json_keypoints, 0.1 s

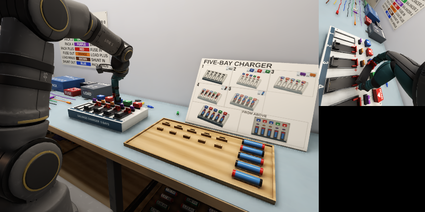R 489 188 926, -1 -1 -100, 63 78 -1, 69, tips 12 0 104, 18 81 105, 3 81 105. Base. Camera -40 -338 1130, 82 48 -32, 51 -86 3
{"arm": {"points": [489.3, 188.2, 1046.0, 460.6, 153.0, 926.4, 516.4, 222.2, 925.6], "thumb": [12.3, -0.4, 104.5], "index": [17.9, 80.8, 105.4], "middle": [3.1, 81.4, 105.2]}, "base": [0.0, 0.0, 0.000]}

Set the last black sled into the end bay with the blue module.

{"arm": {"points": [478.7, 234.1, 1045.7, 448.1, 212.2, 925.8, 507.5, 257.1, 925.5], "thumb": [13.6, 18.3, 105.1], "index": [17.5, 69.1, 106.4], "middle": [3.2, 74.6, 105.2]}, "base": [0.1, 0.1, 0.000]}
